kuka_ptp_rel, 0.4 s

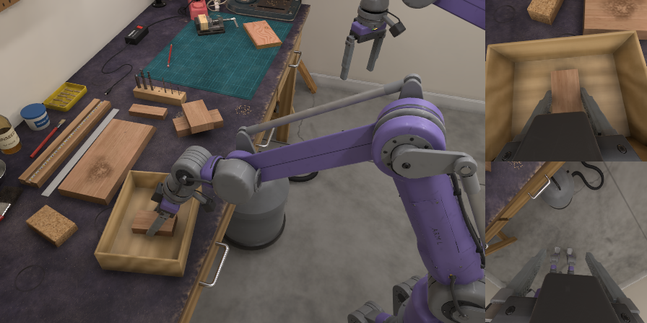R joints -20 19 72 -3 82 20, 485 1 237, 0 0 -100, 0 -100 0, 80. L joints 42 26 117 -2 55 17, 427 627 29, 27 40 -87, 83 -56 1, 54. Torso joints 271. Camera -150 689 803, 61 -32 -72, -47 -88 0

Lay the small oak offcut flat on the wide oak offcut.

L: PTP_REL {A1 0.19, A2 -4.35, A3 -8.85, A4 0.42, A5 0.00, A6 -0.83}
L: GRIP(44.3)
